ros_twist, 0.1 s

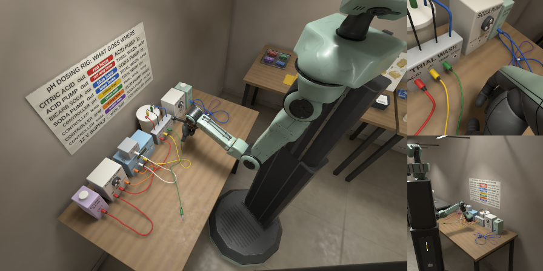R 252 -467 966, 38 9 -92, -64 -69 -34, 12, tips 22 34 129, 24 78 131, 8 52 89, -13 49 80. Base. Camera 629 222 1976, -37 -50 -78, -82 57 3

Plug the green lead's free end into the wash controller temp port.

twist: {linear: {x: 0.125, y: 0.247, z: 0.014}, angular: {x: -0.12, y: 0.14, z: 1.32}}
gripper: {position: 0.012}
thumb: {thumb_x: 0.000, thumb_y: 0.000, thumb_z: 0.000}
index: {index_x: 0.000, index_y: 0.000, index_z: 0.000}
middle: {middle_x: 0.000, middle_y: 0.000, middle_z: 0.000}
ring: {ring_x: 0.000, ring_y: 0.000, ring_z: 0.000}
cmd_vel: {linear: {x: 0.000, y: 0.000}, angular: {z: 0.00}}
